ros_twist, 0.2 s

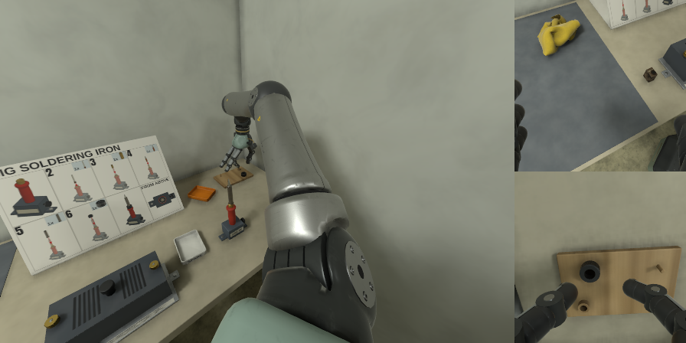R 452 -758 97, 3 -1 -100, 44 90 1, 39, tips 0 -29 145, 23 102 129, 0 28 147, -23 101 131. L 568 256 268, 42 -62 -67, -84 -53 -4, 126, tips 0 76 145, 23 -74 147, 0 -74 147, -23 -74 147. Base. Head -67 31. Camera 90 -83 511, 34 -79 -52, -92 -40 0

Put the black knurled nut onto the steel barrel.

right_twist: {linear: {x: 0.028, y: -0.062, z: -0.137}, angular: {x: 0.01, y: 0.14, z: -0.14}}
right_gripper: {position: 0.039}
right_thumb: {thumb_x: 0.000, thumb_y: 0.000, thumb_z: 0.000}
right_index: {index_x: 0.000, index_y: 0.000, index_z: 0.000}
right_middle: {middle_x: 0.000, middle_y: 0.000, middle_z: 0.000}
right_ring: {ring_x: 0.000, ring_y: 0.000, ring_z: 0.000}
left_twist: {linear: {x: 0.000, y: 0.000, z: 0.000}, angular: {x: 0.00, y: 0.00, z: 0.00}}
left_gripper: {position: 0.126}
left_thumb: {thumb_x: 0.000, thumb_y: 0.000, thumb_z: 0.000}
left_index: {index_x: 0.000, index_y: 0.000, index_z: 0.000}
left_middle: {middle_x: 0.000, middle_y: 0.000, middle_z: 0.000}
left_ring: {ring_x: 0.000, ring_y: 0.000, ring_z: 0.000}
cmd_vel: {linear: {x: 0.000, y: 0.000}, angular: {z: 0.00}}
head: {pan: 0.00, tilt: 0.00}
